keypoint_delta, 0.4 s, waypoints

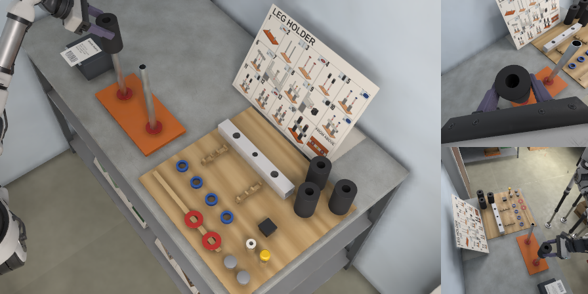R -310 953 1034, 73 67 16, 22 0 -98, 57. Camera 2039, 0 83 55, 100 0 0

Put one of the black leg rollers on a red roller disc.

R500643500502499493498500510
